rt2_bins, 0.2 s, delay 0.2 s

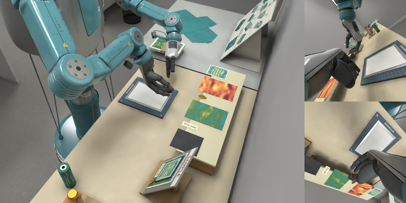R 453 -252 132, 87 -38 -31, -20 30 -93, 14, tips 15 32 125, 23 61 125, 6 61 126. L 450 -105 79, 3 -41 -91, -7 91 -41, 0, tips 21 -44 80, 17 -48 125, 6 -43 74. Base. Camera 441 -908 764, -5 68 -73, 99 10 3

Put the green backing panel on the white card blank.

0 128 126 128 120 128 133 217 128 128 128 128 128 128 128 128 128 128 128 128 128 128 128 255 128 128 128 128 128 128 128 128 128 128 128 128
